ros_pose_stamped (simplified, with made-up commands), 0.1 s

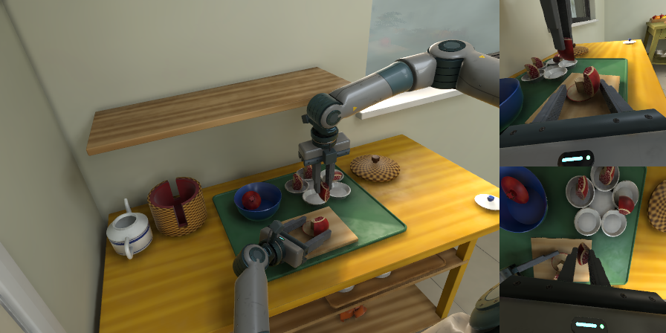R 628 -22 126, 10 -10 -99, -35 -94 6, 25. L 584 53 38, 16 -95 -26, -99 -17 0, 76. Base. Camera 85 535 697, 73 -43 -53, -55 -83 -10
right_pose: {position: {x: 0.6283, y: -0.0217, z: 0.1256}, orientation: {x: 0.982, y: -0.174, z: 0.059, w: 0.041}}
right_gripper: {position: 0.0249}
left_pose: {position: {x: 0.5840, y: 0.0531, z: 0.0379}, orientation: {x: 0.608, y: -0.512, z: 0.465, w: 0.391}}
left_gripper: {position: 0.0765}
base: {forward: 0.0000, left: 0.0000, turn_left: 0.000}

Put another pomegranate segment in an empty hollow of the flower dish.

right_pose: {position: {x: 0.6482, y: -0.0766, z: 0.1128}, orientation: {x: 0.961, y: -0.265, z: 0.075, w: 0.020}}
right_gripper: {position: 0.0193}
left_pose: {position: {x: 0.5840, y: 0.0530, z: 0.0379}, orientation: {x: 0.608, y: -0.512, z: 0.464, w: 0.391}}
left_gripper: {position: 0.0708}
base: {forward: 0.0001, left: 0.0002, turn_left: 0.000}
